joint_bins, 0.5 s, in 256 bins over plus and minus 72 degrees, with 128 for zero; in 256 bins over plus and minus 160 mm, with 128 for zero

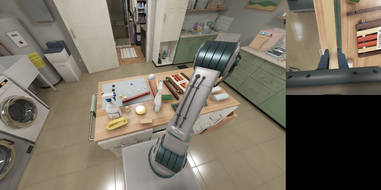R joints 41 29 -17 78 8 75 31, 400 -441 299, -1 0 -100, 100 2 -1, 19. Torso joints 595. Base. Head -14 48. Camera 0 131 725, 65 -16 -74, -24 -97 0

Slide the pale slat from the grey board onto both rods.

125 127 127 133 125 123 130 22 128 128 128 128 128 128
